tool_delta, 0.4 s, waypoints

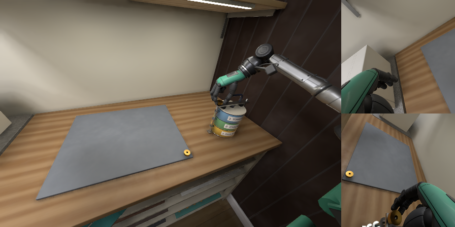R 239 261 469, 0 100 0, -99 0 12, 23, tips 14 26 125, 24 64 126, 6 64 126, -10 40 66, -22 39 60. L -438 147 117, 0 100 0, 52 0 -85, 96, tips 15 12 123, 21 -106 124, 4 -106 125, -13 -107 122, -28 -104 102. Base. Camera 461, 3 59 81, 100 -5 0

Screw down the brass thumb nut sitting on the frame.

R499499501500499595483t502514496i499494498m500495497r500500497l501500497 L500500500500500500500 B500500500
